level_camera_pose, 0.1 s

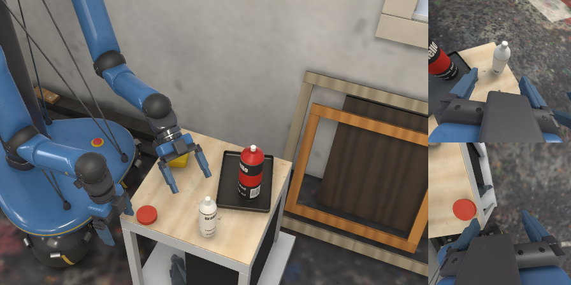R -239 1157 792, 19 98 -8, -38 0 -92, 94. L -47 1085 890, 43 62 -66, -84 0 -55, 94. Camera 1709, 1 72 69, 100 -1 0
R440789448519598492462500408094 L488771473543562434416500445094

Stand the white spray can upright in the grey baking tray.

L490773470
